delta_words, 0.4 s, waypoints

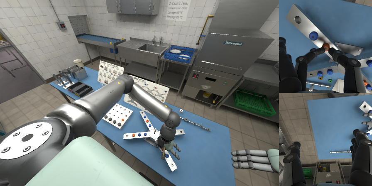R 450 450 50, 0 100 0, -86 0 50, 126, tips 0 -75 145, 23 74 147, 0 74 147, -23 74 147. L 159 690 198, 8 100 -3, -91 8 41, 7, tips 0 16 143, 23 -95 135, 0 -9 144, -23 -94 136. Base. Head 30 43. Camera 786, 0 69 73, 100 0 0

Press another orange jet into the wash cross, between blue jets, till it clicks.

R right 0t500500500i500500500m500500500r500500500 L right 1 down 6 away 1 tipaway 0 open 1t500499501i500492494m500501500r500492493 B500500500
